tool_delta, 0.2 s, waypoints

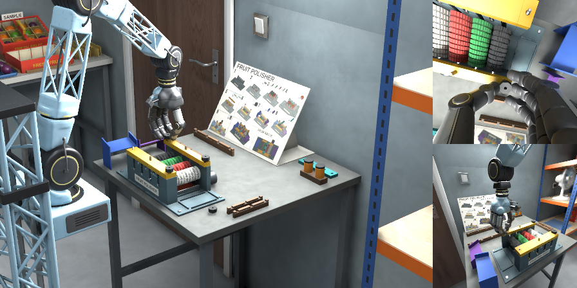R -170 964 2309, 0 100 0, -76 -1 65, 21, tips 0 -22 176, 30 13 176, 0 22 179, -30 13 176. Base. Camera 1104, 0 40 92, 100 0 0

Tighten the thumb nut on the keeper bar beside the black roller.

R501501499500500544485t500511496i500500500m500490497r500501500 B500500500
